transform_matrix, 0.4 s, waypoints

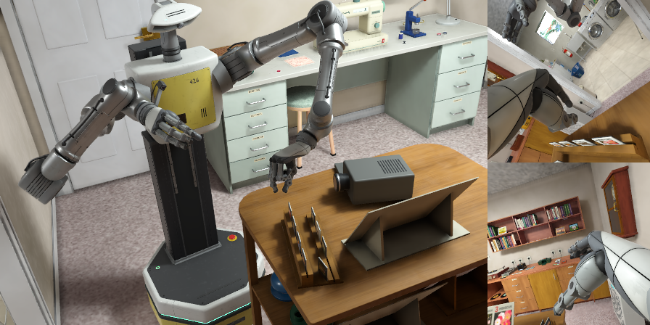R 572 -136 413, 63 63 -46, 78 -46 43, 104, tips 9 -10 133, 25 112 135, 7 113 135, -11 113 131. L 587 102 165, 29 -34 -90, 5 94 -34, 6, tips 16 -34 134, 17 -66 135, 7 -48 80, -11 -44 71. Base. Camera 1604 -479 955, -78 36 -51, 46 88 -8
right matrix: -0.059 0.776 0.628 0.572 0.631 -0.459 0.626 -0.136 0.774 0.433 -0.462 0.413; gripper: 0.104; thumb: 0.009 -0.010 0.133; index: 0.025 0.112 0.135; middle: 0.007 0.113 0.135; ring: -0.011 0.113 0.131
left matrix: -0.957 0.048 0.286 0.587 -0.054 0.939 -0.341 0.102 -0.285 -0.342 -0.896 0.165; gripper: 0.006; thumb: 0.016 -0.034 0.134; index: 0.017 -0.066 0.135; middle: 0.007 -0.048 0.080; ring: -0.011 -0.044 0.071
base: 0.000 0.000 0.000

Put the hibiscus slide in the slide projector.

right matrix: -0.059 0.776 0.628 0.572 0.630 -0.459 0.626 -0.137 0.774 0.433 -0.462 0.413
left matrix: -0.895 0.291 0.338 0.588 0.203 0.941 -0.272 0.128 -0.397 -0.175 -0.901 0.132; gripper: 0.007; thumb: 0.016 -0.034 0.135; middle: 0.007 -0.047 0.080
